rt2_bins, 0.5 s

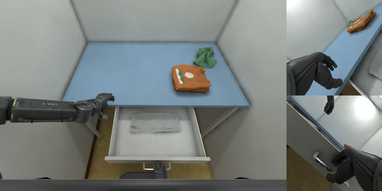R 193 -66 727, 51 0 -86, 86 0 51, 30, tips 13 18 105, 18 61 105, 3 61 105, -11 61 102, -23 63 92. L 487 179 912, 24 -9 -97, -91 33 -26, 33, tips 13 -16 105, 18 -62 105, 3 -62 105, -11 -62 102, -24 -63 92. Base. Head 0 54. Camera 124 1 1499, 58 0 -81, 0 -100 0

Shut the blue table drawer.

0 129 128 122 128 128 128 159 128 128 128 128 128 128 128 128 128 128 128 128 128 128 128 128 128 128 128 128 128 150 128 128 128 128 128 128 128 128 128 128 128 128 128 128 128 128 128 128 128 128
